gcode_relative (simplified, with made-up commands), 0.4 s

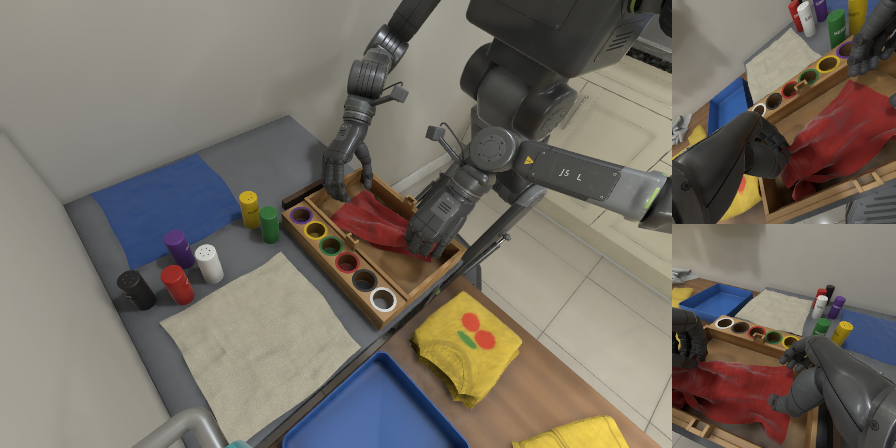R 423 30 86, -9 49 -86, 98 17 -1, 50, tips 14 15 124, 21 79 125, 4 79 125, -13 80 122, -28 81 110. L 374 186 68, -11 -9 -99, -97 -21 13, 0, tips 15 -47 121, 17 -59 126, 4 -53 124, -12 -51 122, -28 -53 109. Base. Camera 755 425 608, -37 -50 -78, -86 50 8

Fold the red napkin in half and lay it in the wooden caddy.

T1 G91 G1 X0.0 Y0.0 Z0.0 A0.0 B0.0 C0.0 S49.8
T2 G91 G1 X-0.8 Y2.5 Z20.7 A-2.4 B-2.7 C-0.7 S0.1
